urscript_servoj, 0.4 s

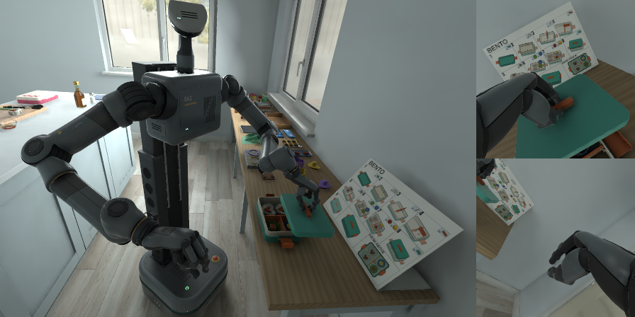R joints -35 55 5 115 -29 8 63, 487 -385 200, 66 0 -75, 68 42 60, 0, tips 17 35 123, 24 58 125, 6 44 75, -13 40 66. L joints 33 37 -58 107 6 -87 106, 584 99 127, 18 -16 -97, -80 -59 -5, 8, tips 17 -36 122, 25 -61 124, 6 -60 124, -14 -42 57. Torso joints 706. Base. Camera 723 -633 669, -48 75 -46, 82 57 8
servoj([-0.6177, 0.9622, 0.0958, 2.0036, -0.5147, 0.1364, 1.0998]) # right
rq_move(255) # right
set_thumb([0.017, 0.035, 0.123]) # right
set_index([0.024, 0.058, 0.125]) # right
set_middle([0.006, 0.044, 0.075]) # right
set_ring([-0.013, 0.040, 0.066]) # right
servoj([0.5839, 0.6458, -1.0044, 1.8679, 0.1030, -1.5255, 1.8487]) # left
rq_move(233) # left
set_thumb([0.017, -0.036, 0.122]) # left
set_index([0.025, -0.061, 0.124]) # left
set_middle([0.006, -0.060, 0.124]) # left
set_ring([-0.014, -0.042, 0.057]) # left
set_torso([0.706])
set_base([0.000, 0.000, 0.0000])

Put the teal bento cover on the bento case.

servoj([-0.6167, 0.9645, 0.0949, 2.0036, -0.5145, 0.1340, 1.1012]) # right
rq_move(254) # right
set_index([0.025, 0.058, 0.125]) # right
servoj([0.4308, 0.6901, -1.0798, 2.1065, -0.0325, -1.6691, 1.9453]) # left
rq_move(254) # left
set_thumb([0.020, -0.058, 0.112]) # left
set_index([0.024, -0.049, 0.119]) # left
set_middle([0.006, -0.049, 0.118]) # left
set_ring([-0.013, -0.043, 0.057]) # left
set_base([0.000, 0.000, -0.0002])
